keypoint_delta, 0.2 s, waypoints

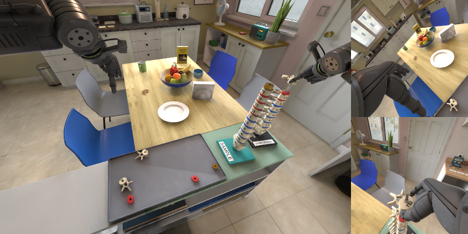R 489 283 512, -25 84 48, 88 0 47, 21, tips 12 16 105, 12 61 105, 6 38 53, -9 36 47, -19 35 43. L -189 229 398, 0 100 0, 14 0 -99, 81, tips 13 10 103, 18 -89 104, 3 -90 105, -11 -90 102, -24 -88 86. Base. Head -8 44. Camera 663, 0 70 72, 100 0 0

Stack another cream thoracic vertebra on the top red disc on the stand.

R500535499513499508487500494t500510498i501490498m500500500r500500499l500500500 L500500500500500500500500500 B500500500 E500500
